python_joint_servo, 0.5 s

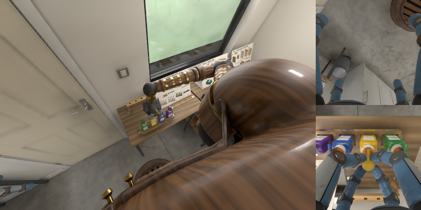R joints 65 78 -113 134 65 -83 33, 454 -240 1013, 0 0 -100, 76 65 0, 22, tips 0 -20 179, 21 0 179, 0 22 180, -22 0 178. L joints -75 -66 103 137 82 -116 117, 366 515 1193, 0 0 -100, 0 -100 0, 195, tips 0 110 179, 110 0 179, 0 -110 179, -110 0 179. Torso joints 499. Base. Head -35 55. Camera 93 -40 1732, 47 -33 -82, -57 -82 0
right.servo_j([1.139, 1.354, -1.971, 2.342, 1.131, -1.449, 0.573])
right.gripper.move(0.022)
right.move_thumb(0.000, -0.020, 0.179)
right.move_index(0.021, 0.000, 0.179)
right.move_middle(0.000, 0.022, 0.180)
right.move_ring(-0.022, 0.000, 0.178)
left.servo_j([-1.305, -1.154, 1.792, 2.391, 1.428, -2.017, 2.047])
left.gripper.move(0.195)
left.move_thumb(0.000, 0.110, 0.179)
left.move_index(0.110, 0.000, 0.179)
left.move_middle(0.000, -0.110, 0.179)
left.move_ring(-0.110, 0.000, 0.179)
torso.move(0.499)
base.move(0.000, 0.000, 0.000)
head.move(-0.607, 0.963)

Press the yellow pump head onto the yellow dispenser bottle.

right.servo_j([1.140, 1.326, -2.010, 2.317, 1.090, -1.436, 0.581])
right.gripper.move(0.007)
right.move_thumb(0.000, -0.010, 0.174)
right.move_index(0.005, 0.000, 0.171)
right.move_middle(0.001, 0.007, 0.172)
right.move_ring(-0.011, -0.001, 0.172)
left.servo_j([-1.307, -1.154, 1.792, 2.390, 1.428, -2.017, 2.047])
